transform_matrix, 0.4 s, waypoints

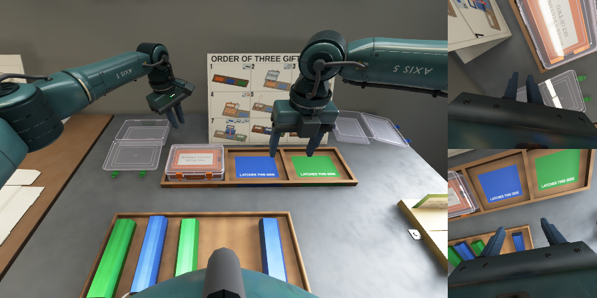R 444 -154 164, 3 -1 -100, 1 -100 1, 74. L 643 148 103, 8 -13 -99, -76 63 -14, 18. Base. Head 0 43. Camera 112 0 478, 73 0 -68, 0 -100 0
right matrix: 0.999 0.014 0.032 0.444 0.014 -1.000 -0.007 -0.154 0.032 0.008 -0.999 0.164; gripper: 0.074
left matrix: -0.641 -0.764 0.076 0.643 -0.766 0.630 -0.125 0.148 0.048 -0.138 -0.989 0.103; gripper: 0.018
base: 0.000 0.000 0.000
head: -0.001 0.750

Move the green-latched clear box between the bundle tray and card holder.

right matrix: 0.999 0.013 0.032 0.444 0.014 -1.000 -0.017 -0.246 0.032 0.017 -0.999 0.172
left matrix: -0.830 -0.542 0.129 0.658 -0.553 0.831 -0.066 0.174 -0.072 -0.126 -0.989 0.095
